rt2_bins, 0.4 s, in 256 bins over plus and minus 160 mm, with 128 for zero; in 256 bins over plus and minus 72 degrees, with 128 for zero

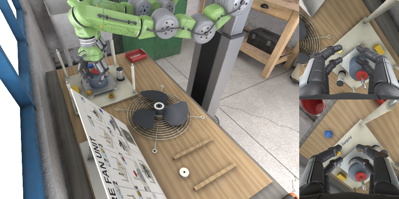R 616 -102 141, -10 -8 -99, -74 67 2, 34, tips 18 -25 147, 18 25 146, -18 25 146, -18 -25 147. L 681 105 141, 6 12 -99, 74 -67 -3, 34, tips 18 25 147, 18 -25 147, -18 -25 146, -18 25 147. Base. Camera 770 776 630, -34 -64 -69, -89 46 1

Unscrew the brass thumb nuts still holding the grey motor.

0 128 127 128 128 128 128 186 128 128 128 128 128 128 128 128 128 128 128 128 128 127 128 128 128 128 186 128 128 128 128 128 128 128 128 128 128 128 128 129 131 116
